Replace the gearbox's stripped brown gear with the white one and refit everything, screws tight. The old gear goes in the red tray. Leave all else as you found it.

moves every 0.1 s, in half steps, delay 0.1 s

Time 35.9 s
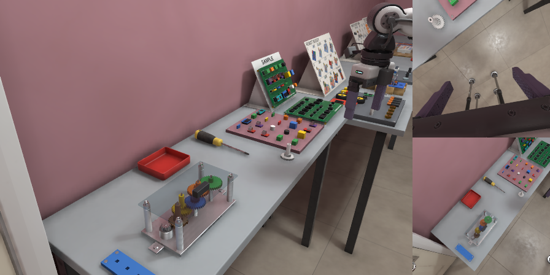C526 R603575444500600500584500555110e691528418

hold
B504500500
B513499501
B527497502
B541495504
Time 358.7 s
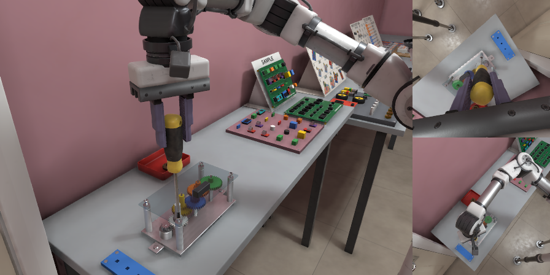C526 R489556365501600498408500462033e539513441

R502496500502572500500
R500488500502516500500
R498486500500450500500
R500490498500404500500
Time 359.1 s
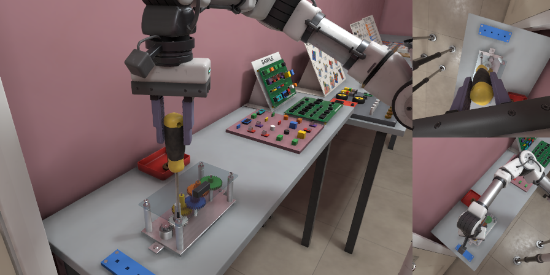C526 R489556365500600498401500512033e541510440

R500498498500378498500e477542500
R498500499500374498500
R498500500498374500500e487526497
R500500500498374500500
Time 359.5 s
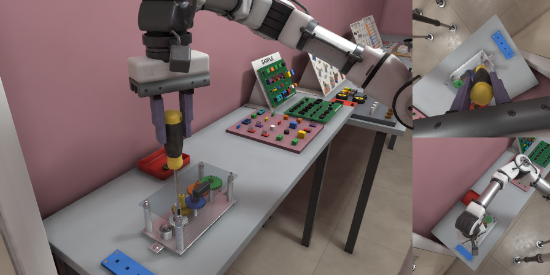C526 R489555365502600498418501442033e537516440

R500500500500374500500
R500500498500374500500
R498500499500374500500e495504495
R500500498498374499500
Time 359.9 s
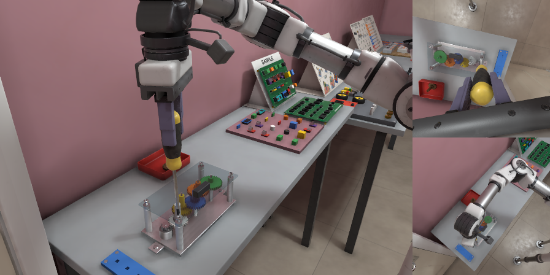C526 R489555365502600500491500400033e534521439

R500498498498374499500e499496496
R501500498498374499500e501496498
R500498500500374500500
R502498500500374500500e502494500
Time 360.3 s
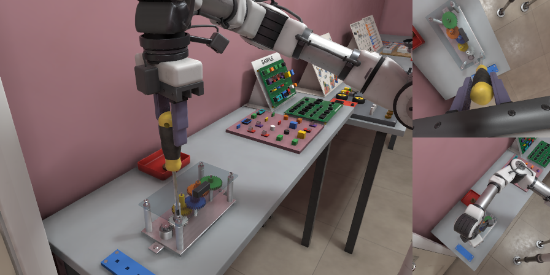C526 R489555364502600501571500429033e534520438

R502500500498374500500e500498502
R502500500498374500500
R502500500498374499500e503500505
R500500500500374498500
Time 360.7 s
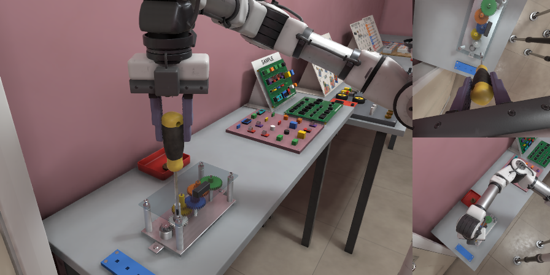C526 R489555364499600502600500508033e534521438

R500498502500374500500e503496503
R502500500500374500500e503498505
R500500502500374500500
R502500501500382498500e499508504
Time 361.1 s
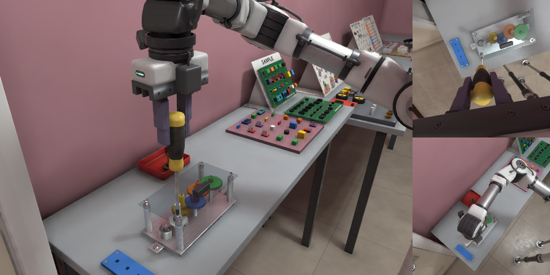C526 R489555364498600501567500575033e535520439

R500500502500422498500
R500500500500468500500
hold
R500500500500500500500
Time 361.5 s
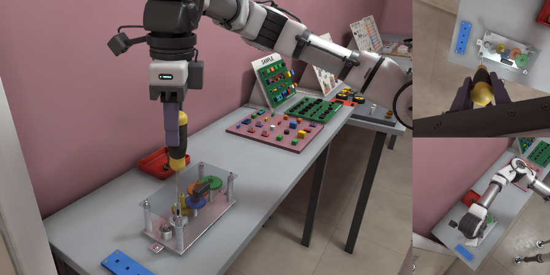C526 R489555364498600500506500600033e535522440

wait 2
R498502500
R498506500
R498510500
R500512500500508500500
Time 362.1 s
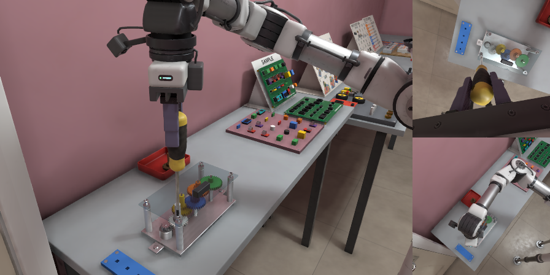C526 R489555364498600500506500600033e534522440

R500508500500548502500
R500504500500594502500
R500502498502620501500
R498502499502626501500e515458492
